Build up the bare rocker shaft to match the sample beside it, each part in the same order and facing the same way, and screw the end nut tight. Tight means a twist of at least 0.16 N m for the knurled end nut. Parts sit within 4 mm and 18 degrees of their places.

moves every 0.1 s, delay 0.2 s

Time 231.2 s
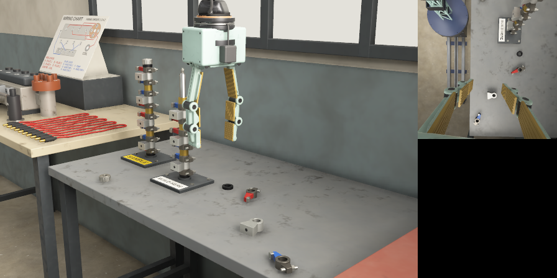C515 R502573533499600502578500563089e424403551

R524521456499471498500
R525522457499471498500
R525523457498471498500
R525524458498471498500
R525525459499471498500
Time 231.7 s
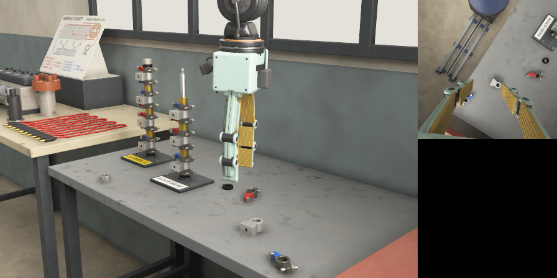C515 R515584510498600502533499594089e434421537

R524527460499472497500
R522528463498477497500
R519527467498484497500
R516526476498491498500
R511523483498496498500
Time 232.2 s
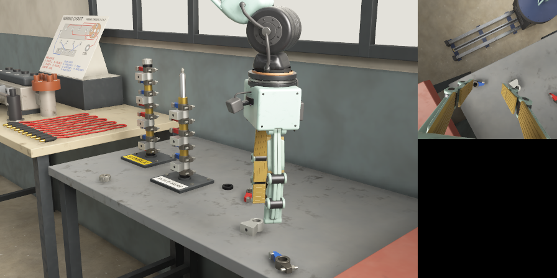C515 R529599486498600502479498598089e443448521

R507517492
R503511497
R502505500
hold
hold
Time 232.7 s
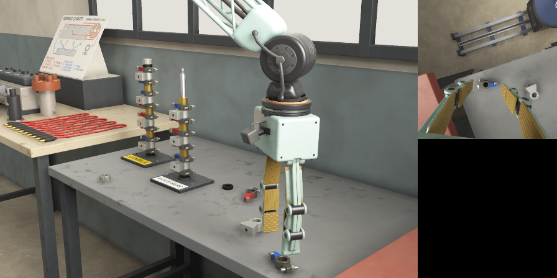C515 R533608480499600501473499596089e445456518

hold
R500506500
R500512500
R501521500
R500525500
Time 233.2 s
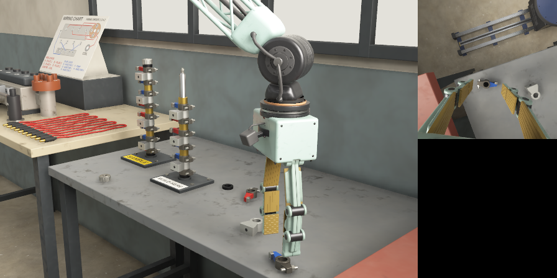C515 R533610480500600500473500596089e445457518

R500522500
R500513500
hold
R500501500
hold
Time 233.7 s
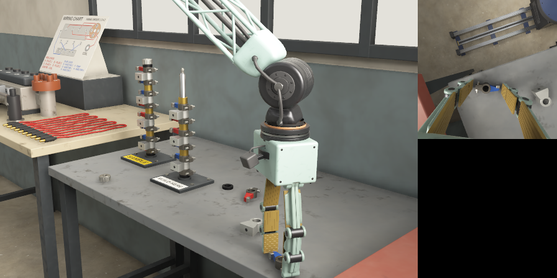C515 R533620480499600500473500596089e447464518

hold
R500500500500499500475
hold
R500500500500500500500
hold
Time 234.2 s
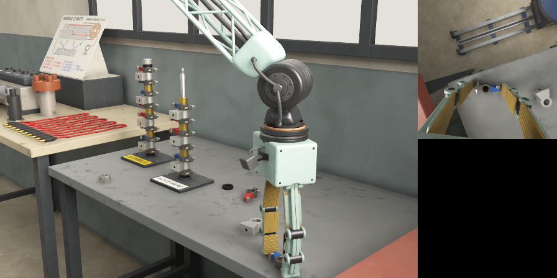C515 R533620480500600500473500596087e447464518

hold
hold
R500499500500500500490
R500494500
R500487500
R500477501
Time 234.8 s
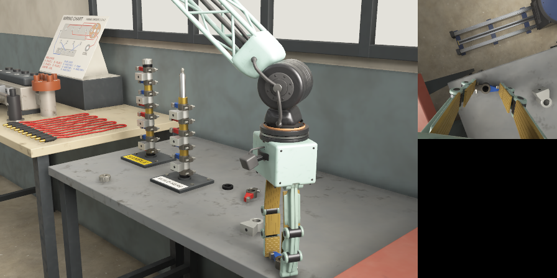C515 R533619480500600500473500596072e447463518

R499469503
R497459507
R494454513501499501500
R491454520501497501500
R489455526500496502500
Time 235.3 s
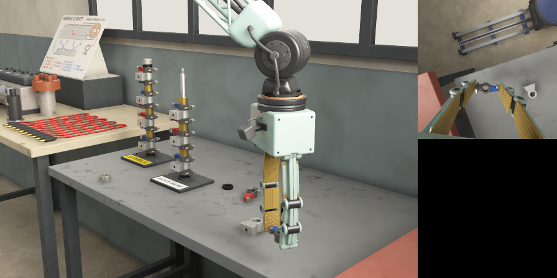C515 R532604482501600500472501596072e444452520

R487458531500495502500
R486462535501495502500
R484465537501495502500
R483467539501495502500
R483468540501495502500
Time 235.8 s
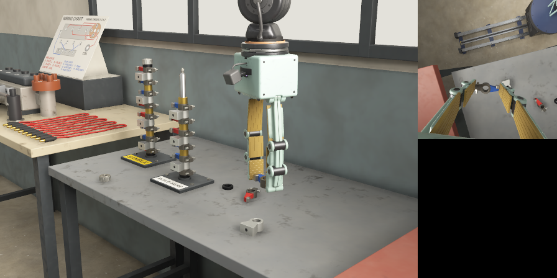C515 R525580500502600499464502593072e434424533

R483469540502496502500
R483470541502496503500
R482471542501495502500
R482473543501495502500
R482472543501495502500
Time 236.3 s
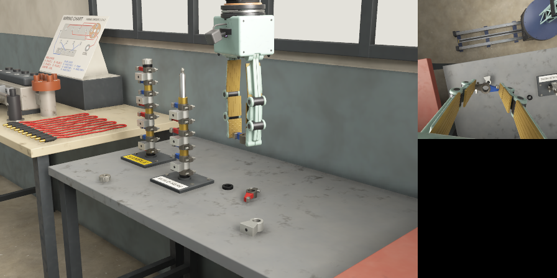C515 R515563522502600499456502590072e425405547

R483473543502495502500
R482474543502495502500
R481475543501495502500
R481475544501495502500
R481476544501495502500
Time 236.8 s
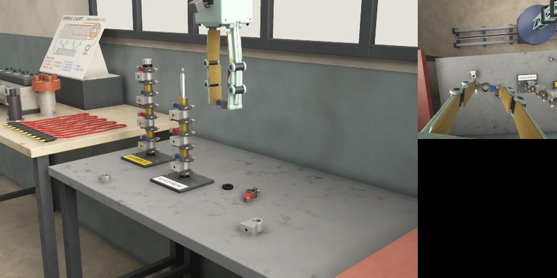C515 R506550543502600499449502586072e416393559

R481477544501495502500
R481478545502495502500
R481478546502495502500
R481479546501495501500
R481481547501495501500
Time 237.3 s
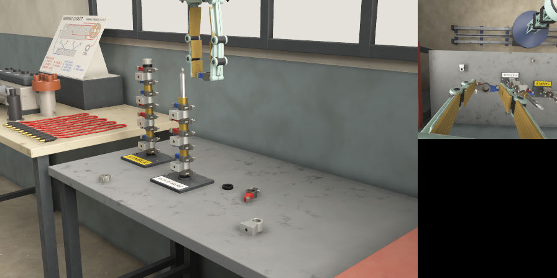C515 R496537566501600499441501581072e404381572

R481485547501495502500
R480489548502496502500
R481495546502497501500
R482501542501497501500
R486507534
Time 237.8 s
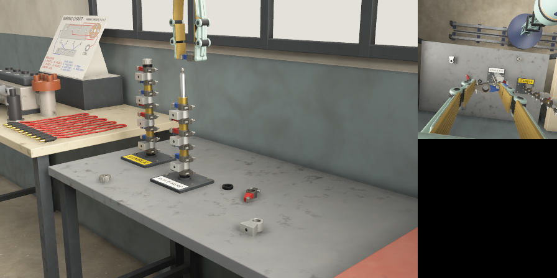C515 R484529594501600499434502575072e391372587

R490511525
R493510516
R497507509
R499503504
hold
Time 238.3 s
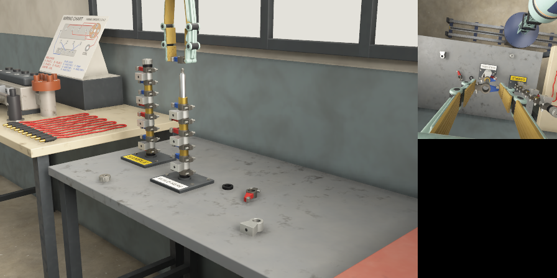C515 R479533606500600499433501574072e390372593

hold
hold
R500504500
R500508500
R500512501
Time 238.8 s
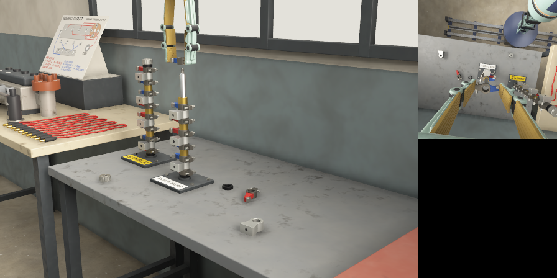C515 R479534606500600500433500574072e391372593

R499512501
R499513500
R500515500
R500521500
R500527501
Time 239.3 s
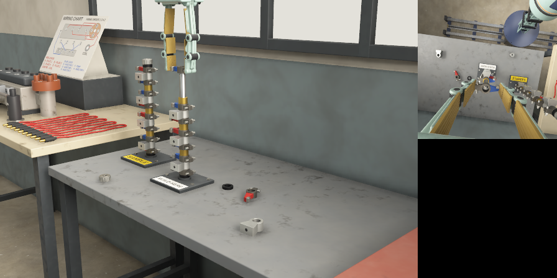C515 R479541607500600500433500574072e394374594

R501530501
R500528500
R500520501
R500511501
R500503501
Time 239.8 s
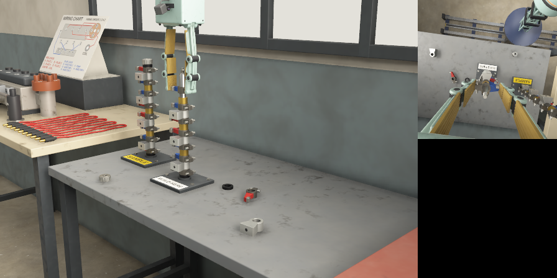C515 R479555606499600500433500574072e403380595

hold
hold
R500501500501500500517
hold
R500500501500500500500
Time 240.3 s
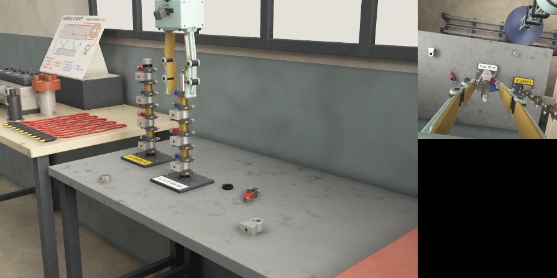C515 R479557606500600500433500574072e404382595

R500500501
hold
hold
hold
hold
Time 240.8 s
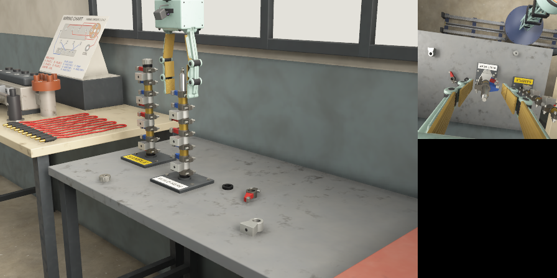C515 R479557607500600500433500574089e404382595

R500494499
R498487498
R494481495
R490481490500500500480
R482484481
R477489471500499501500
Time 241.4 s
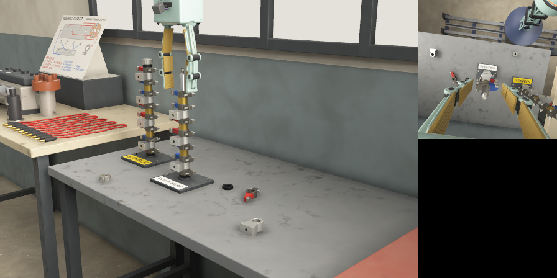C515 R478552606500600500433500574089e400379594

R489502461500494501500
R507516456500488501500
R519525455499481501500
R524526457499476501500
R527525459499474500500
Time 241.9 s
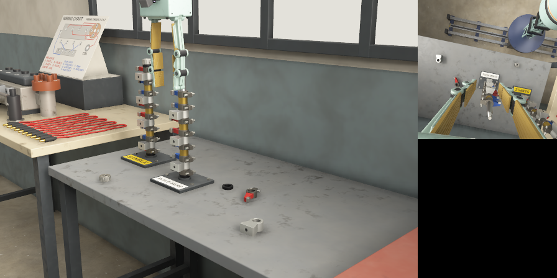C515 R472550589501600501426500568069e396375585

R529526460498474499500
R529526461498474498500
R530526462499474498500
R531527461499474498500
R531527461498474498500
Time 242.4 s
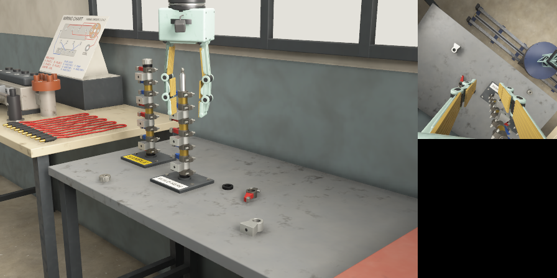C515 R487564567499600501403498526069e413388572

R530528463498475498500
R530529464499475498500
R530530463499474497500
R531531464499474497500
R530532465498474497500
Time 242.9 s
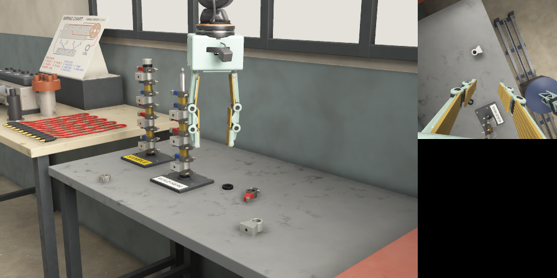C515 R503578547498600501402498478069e428405559

R529533466498475498500
R526534469499478498500
R523534473499482497500
R518531480499488497500
R512526487
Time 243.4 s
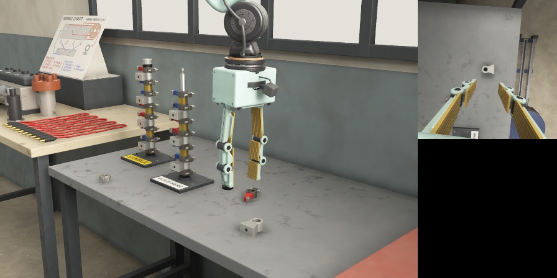C515 R519597527497600502425499433069e442430545

R507519493498498497500
R504512497
R501506500
hold
hold
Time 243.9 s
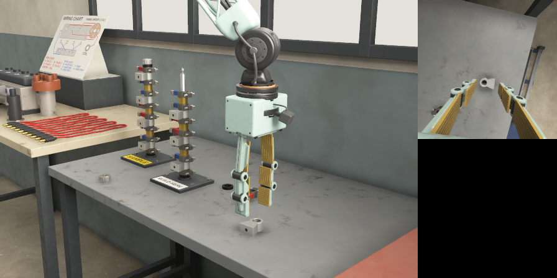C515 R524608521499600501431500427069e445438542

hold
R501505500
R501512500
R500521500
R500525500
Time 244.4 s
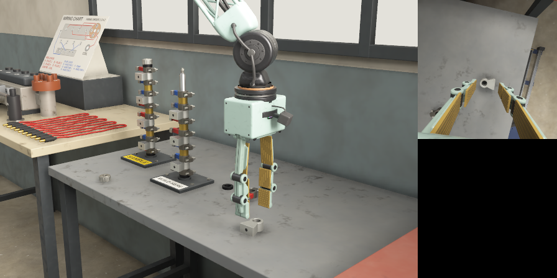C515 R524609522500600500431500427069e446438542

R501520500
R500513500
R500505500
hold
hold
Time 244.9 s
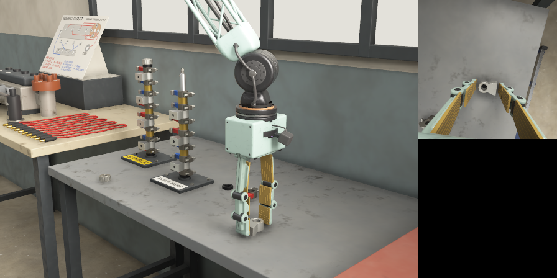C515 R524619521500600500431500427069e449446542

R499500501500500500475
hold
R500500500
hold
hold
